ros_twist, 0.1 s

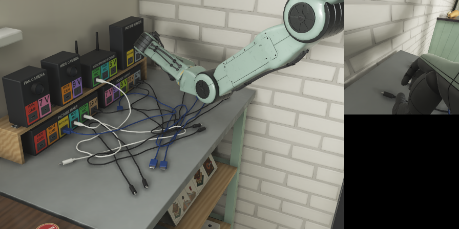R 590 -419 52, 15 -51 -85, -96 -29 0, 10, tips 22 36 129, 24 77 131, 8 53 90, -13 48 80. Base. Camera -47 1004 707, 39 -80 -46, -90 -45 2

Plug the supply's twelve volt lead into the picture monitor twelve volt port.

twist: {linear: {x: 0.000, y: 0.000, z: -0.019}, angular: {x: 0.00, y: 0.00, z: 0.00}}
gripper: {position: 0.010}
thumb: {thumb_x: 0.000, thumb_y: 0.000, thumb_z: 0.000}
index: {index_x: 0.000, index_y: 0.000, index_z: 0.000}
middle: {middle_x: 0.000, middle_y: 0.000, middle_z: 0.000}
ring: {ring_x: 0.000, ring_y: 0.000, ring_z: 0.000}
cmd_vel: {linear: {x: 0.000, y: 0.000}, angular: {z: 0.00}}
